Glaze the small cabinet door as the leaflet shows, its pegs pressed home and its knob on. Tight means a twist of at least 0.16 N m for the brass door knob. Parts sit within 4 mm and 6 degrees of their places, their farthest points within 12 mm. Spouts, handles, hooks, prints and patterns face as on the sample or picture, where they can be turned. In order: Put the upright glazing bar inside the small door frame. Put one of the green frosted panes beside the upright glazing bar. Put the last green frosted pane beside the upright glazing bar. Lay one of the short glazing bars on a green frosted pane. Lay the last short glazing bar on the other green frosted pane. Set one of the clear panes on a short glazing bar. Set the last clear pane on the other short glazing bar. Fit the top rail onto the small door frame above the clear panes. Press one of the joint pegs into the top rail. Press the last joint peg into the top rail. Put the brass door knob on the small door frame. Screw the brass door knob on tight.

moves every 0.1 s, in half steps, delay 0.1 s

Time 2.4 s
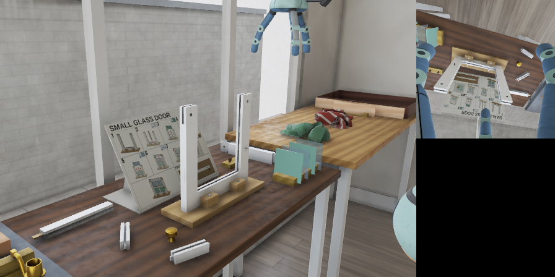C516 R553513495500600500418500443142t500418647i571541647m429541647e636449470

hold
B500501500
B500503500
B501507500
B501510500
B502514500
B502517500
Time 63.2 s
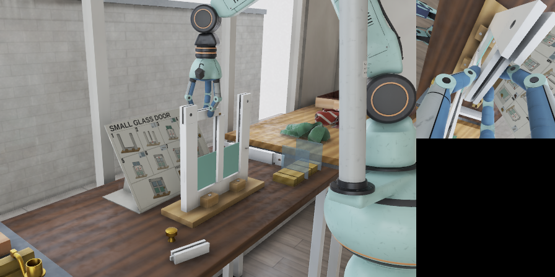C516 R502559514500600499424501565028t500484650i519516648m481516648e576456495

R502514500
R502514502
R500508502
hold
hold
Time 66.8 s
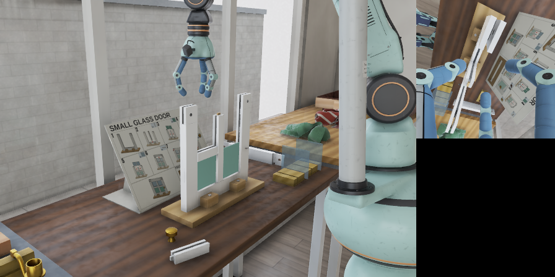C516 R496542510499600500432500574062t500461647i534520647m466520647e578455494

R503504396500508498500
R505526398498506498500
R503548406498506498500
R499568416500506500500
R495582430500506500500
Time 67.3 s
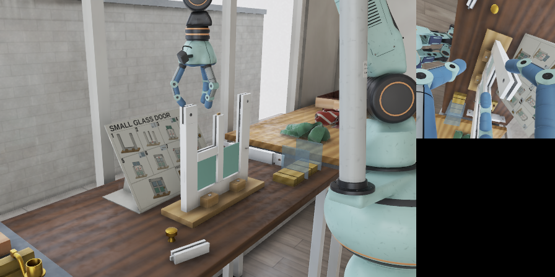C516 R497548483501600501438500578062t500461647i534520647m466520647e578454487

R495588440498504502500
R492596444498504502500
R492596450
R494598452498504502500
R494596452498504502500
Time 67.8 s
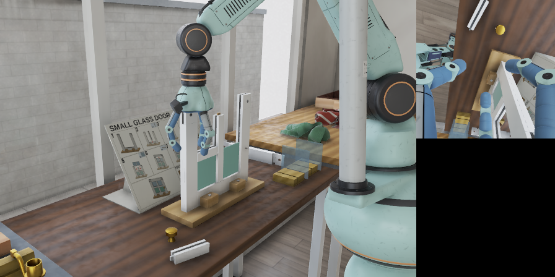C516 R495576466501600500441500581062t500461647i534520647m466520647e563461480

R494596452500504500500
R496596450500504500500
R496596452
R496598454498504502500
R496596460
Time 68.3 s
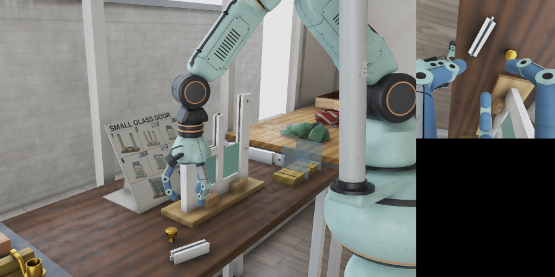C516 R494602453501600500444500583062t500461647i534520647m466520647e547474471

R498590468500504502500
R498574482
R500554494
R500530500
hold
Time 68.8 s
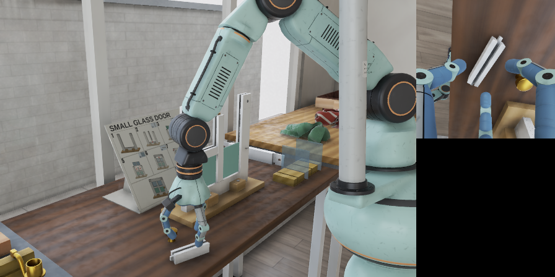C516 R493620448500600500446500584062t500461647i534520647m466520647e538485467

R500500500
hold
R500500500
R500510500
R500520500
R500526500
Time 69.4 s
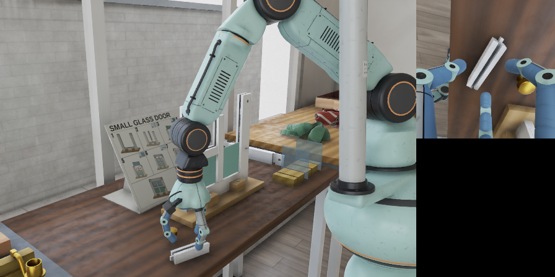C516 R493622448500600500446500584062t500461647i534520647m466520647e537486466

R500530500
R500528500
R500524500
hold
R500504500
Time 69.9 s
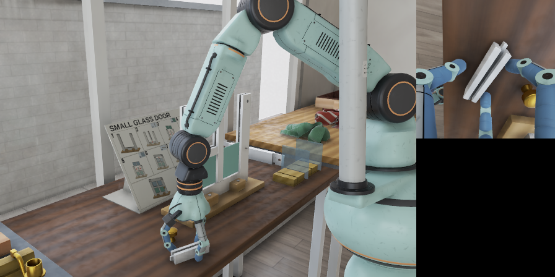C516 R493629448500600500446500584062t500461647i534520647m466520647e534491466

hold
hold
Rt500516501i489493501m511493501
Rt500510504
Rt500512503i488493500m512493500
Rt500516500i491495499m509495499
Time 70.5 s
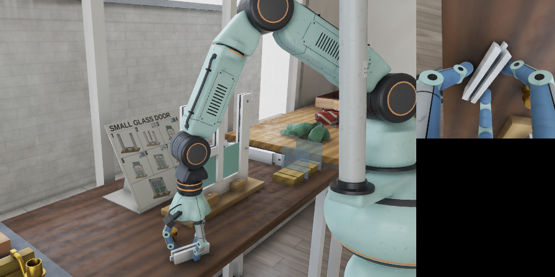C516 R493629448500600500446500584042t500471649i525515648m475514648e534491465

Rt500520497
Rt500521495i496497499m504497499
Rt500524491i494493497m506493497
Rt500528487i492487496m507488496
Rt500531482i491481493m509483493
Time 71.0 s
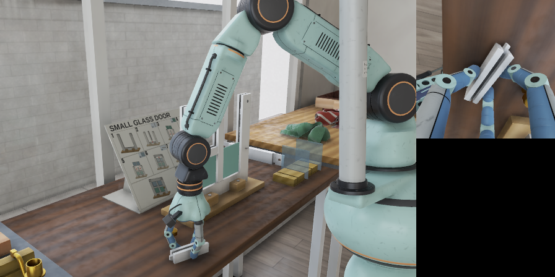C516 R493629448500600500446500584030t500483651i520517648m480517648e534491465

Rt500531481i489477491m510477491
Rm511477491
hold
R500496500
R500482500
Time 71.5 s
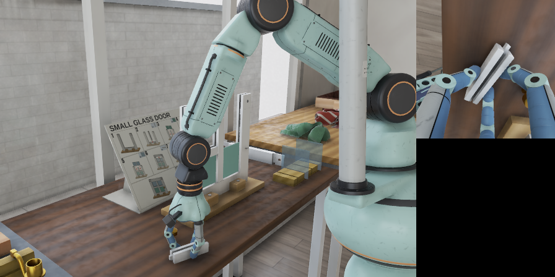C516 R493629448500600500446500584029t500484650i519516647m481516647e534491465

R500464500
R502450504
R506440510500498498500
R514434530500494498500
R524428548500492500500
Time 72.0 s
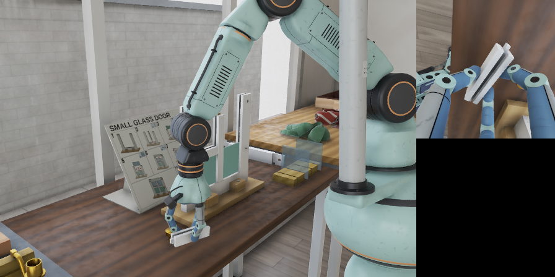C516 R495615451501600500444500583029t500484650i519516647m481516647e541480469

R531426560500492500500
R533424564500490498500
R533428564500490498500
R533430564500492498500
R533430566500492498500
